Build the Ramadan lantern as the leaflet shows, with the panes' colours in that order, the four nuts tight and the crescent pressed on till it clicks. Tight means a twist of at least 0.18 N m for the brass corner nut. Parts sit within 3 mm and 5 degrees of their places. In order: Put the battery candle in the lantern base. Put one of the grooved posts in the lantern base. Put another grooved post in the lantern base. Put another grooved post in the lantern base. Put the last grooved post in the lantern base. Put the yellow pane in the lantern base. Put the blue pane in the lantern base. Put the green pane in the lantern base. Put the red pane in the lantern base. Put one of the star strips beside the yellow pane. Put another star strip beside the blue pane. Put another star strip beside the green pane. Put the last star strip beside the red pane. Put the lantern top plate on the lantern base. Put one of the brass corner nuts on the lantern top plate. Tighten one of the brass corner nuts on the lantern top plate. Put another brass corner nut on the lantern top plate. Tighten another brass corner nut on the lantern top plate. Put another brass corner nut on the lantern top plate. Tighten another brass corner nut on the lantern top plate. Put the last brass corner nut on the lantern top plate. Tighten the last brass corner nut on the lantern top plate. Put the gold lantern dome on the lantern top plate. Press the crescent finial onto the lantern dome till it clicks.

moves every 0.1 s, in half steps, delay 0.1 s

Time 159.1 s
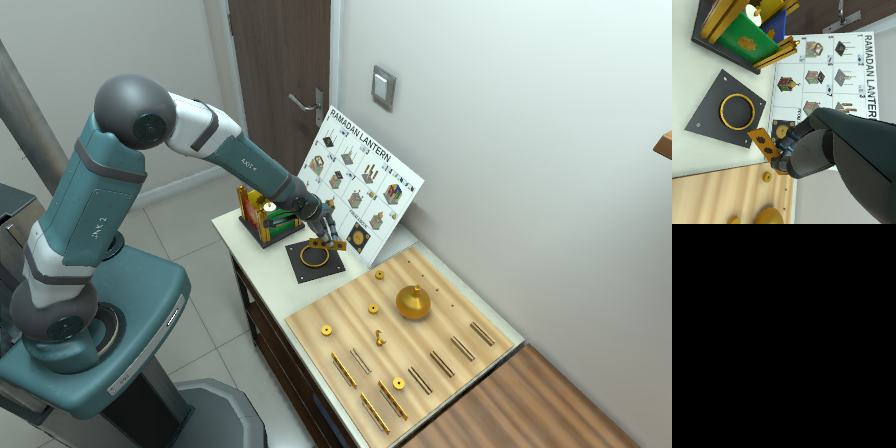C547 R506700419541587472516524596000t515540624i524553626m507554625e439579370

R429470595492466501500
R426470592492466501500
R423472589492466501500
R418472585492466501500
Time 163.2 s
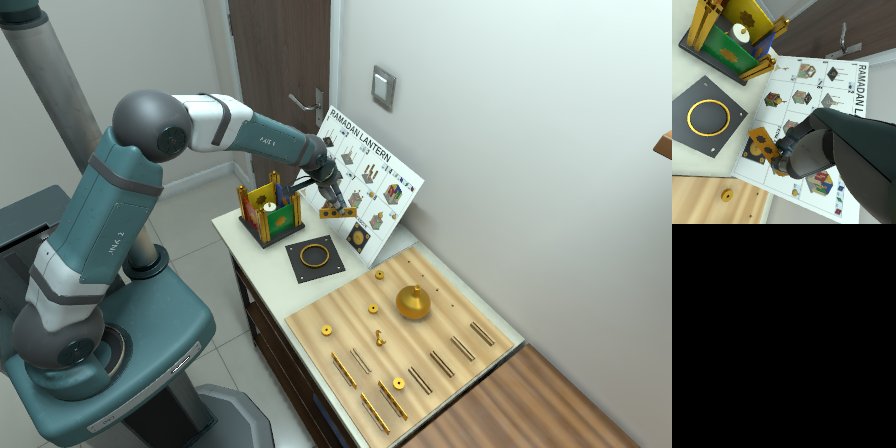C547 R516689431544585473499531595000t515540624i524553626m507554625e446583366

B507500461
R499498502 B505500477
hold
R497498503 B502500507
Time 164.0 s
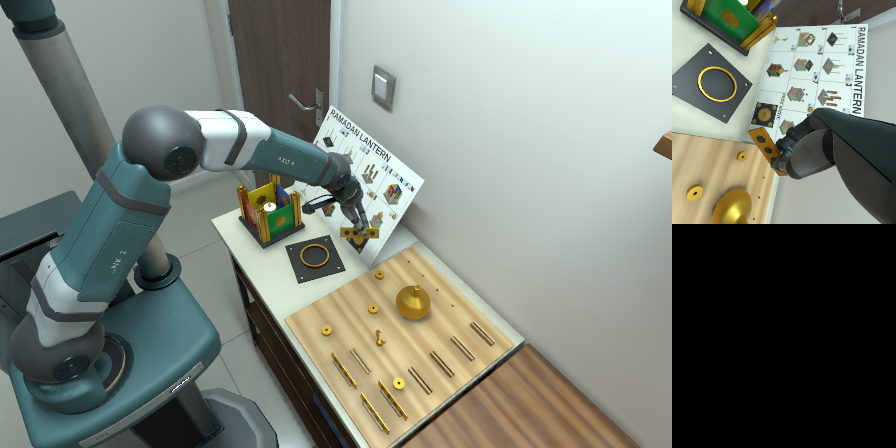C547 R526688418542585470506531595000t515540624i524553626m507554625e451583358

B515501567
R499500502 B517501574
B519501578
R498500499 B519501581
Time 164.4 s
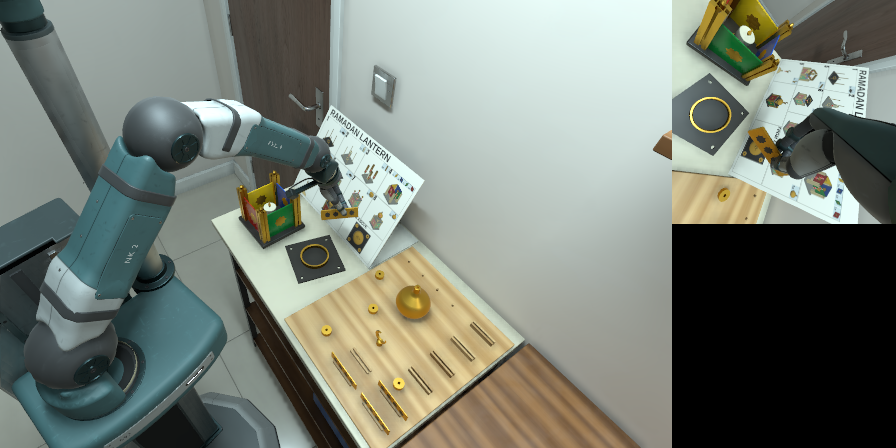C547 R512688436547586478489531595000t515540624i524553626m507554625e449584363

B519501583
B519501582
B518501577
B516501571
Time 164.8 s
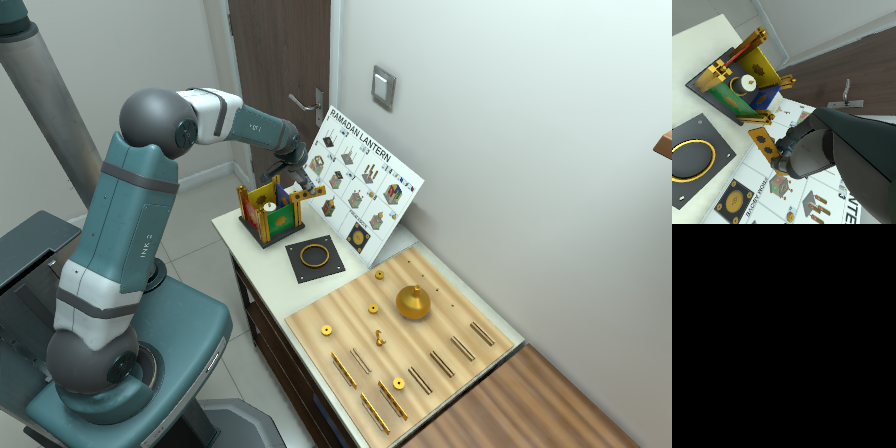C547 R490689454551586489467531589000t515540624i524553626m507554625e446583369

B515501563
B513501552
B510500540
R503498500 B506500528
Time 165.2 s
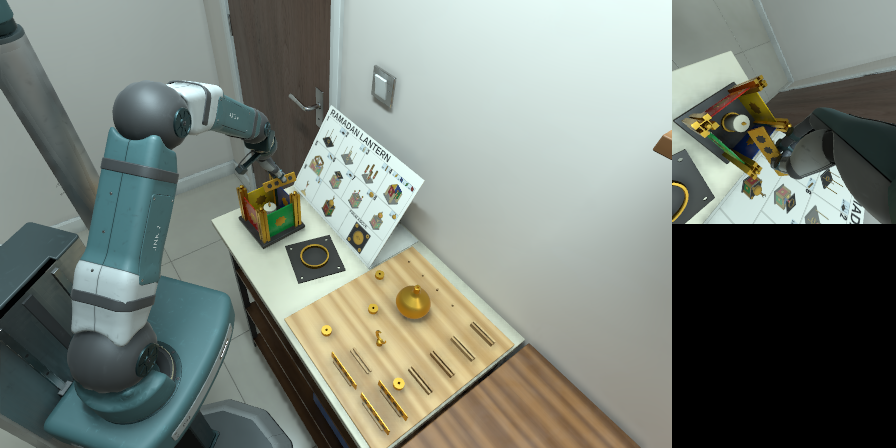C547 R471689465552586499452531582000t515540624i524553626m507554625e443583373

B503500515
R501500498
hold
hold
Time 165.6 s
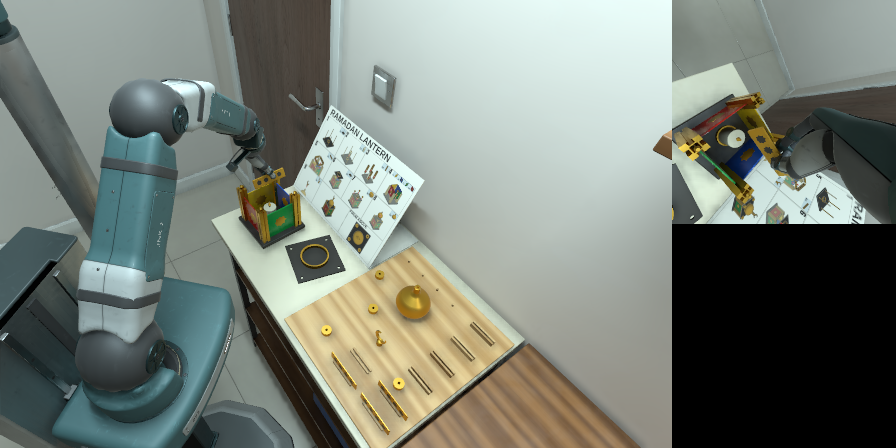C547 R465688467552585501447531579000t515540624i524553626m507554625e441583374

hold
R500498500
R497486503t501506498m499496498
R491474508
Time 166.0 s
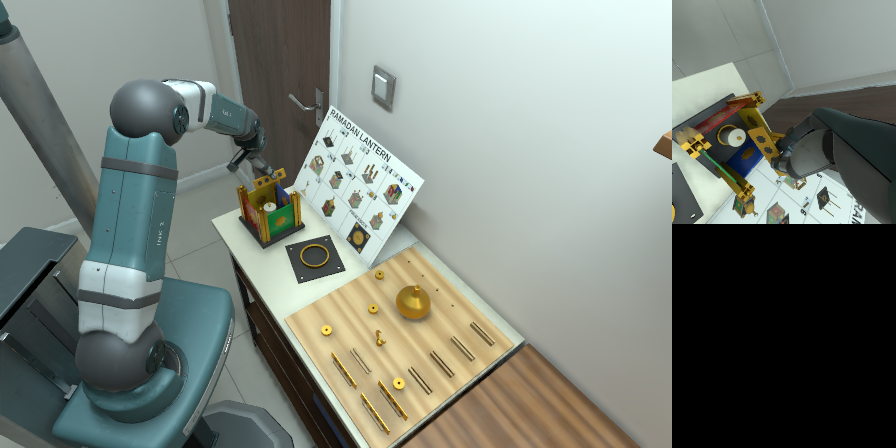C547 R465688467552585501447531579000t515540624i524553626m507554625e442583374

R473480525499498502500
R456498541497496503500
R450518549497494503500
R454528544497494503500
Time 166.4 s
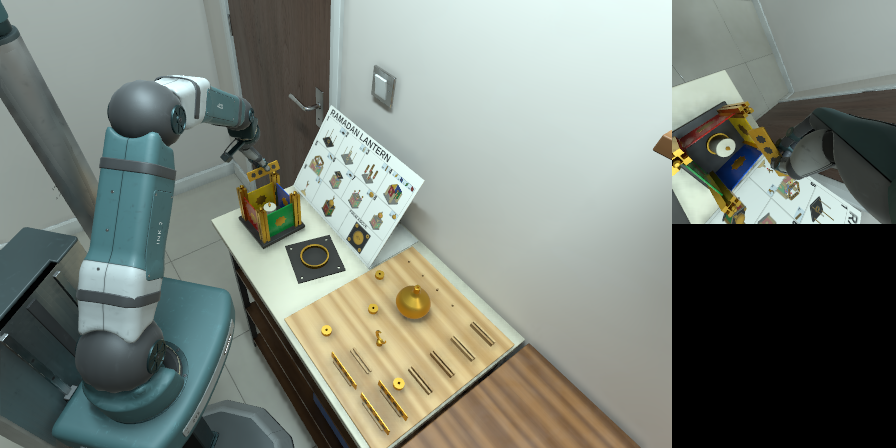C547 R459686473550586501446531578000t515539624i524553626m506554625e440585376

R468530528
R484528513
R495518503
hold
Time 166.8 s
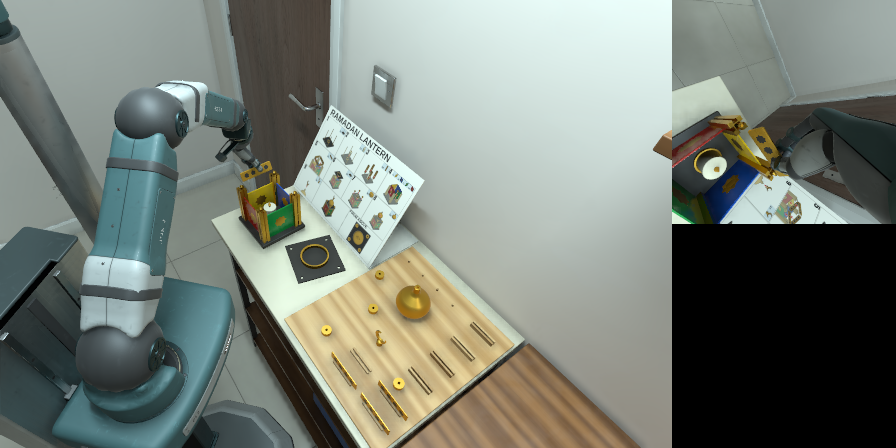C547 R454692478550587501444531576000t515539624i524553626m506554625e438591382

hold
hold
hold
R498506499503500500500
R500514497504500498500
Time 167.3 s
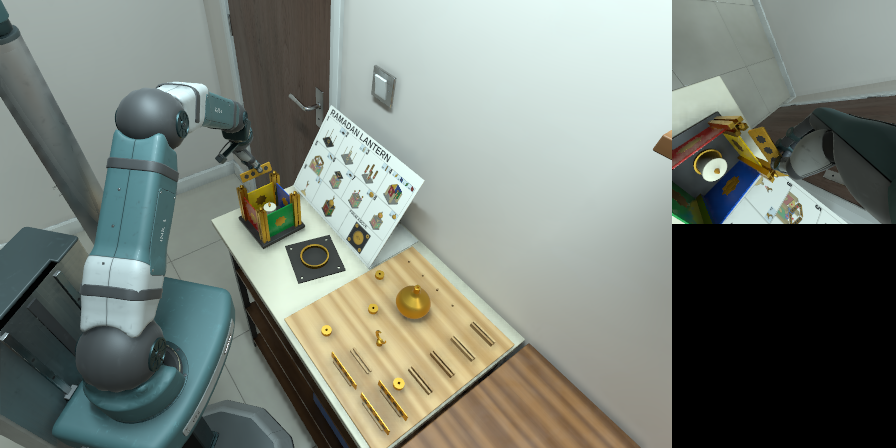C547 R454692478550587502444531577000t515539624i524553626m506554625e438591382

R500516497506498500500
R501516498506498500500
R500512500
R498510499
